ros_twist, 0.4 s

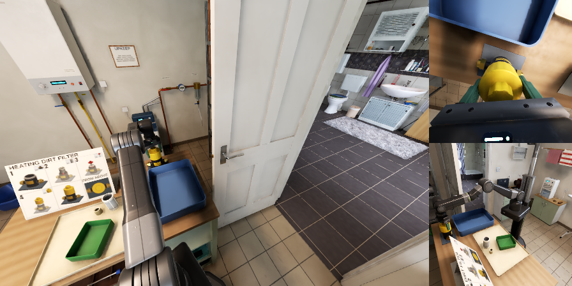R 773 -258 129, 0 0 -100, -7 100 0, 79. Base. Camera -101 -59 779, 61 -54 -58, -66 -75 0

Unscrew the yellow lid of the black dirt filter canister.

twist: {linear: {x: 0.000, y: -0.001, z: 0.001}, angular: {x: 0.01, y: 0.01, z: 2.02}}
gripper: {position: 0.066}
cmd_vel: {linear: {x: 0.000, y: 0.000}, angular: {z: 0.000}}
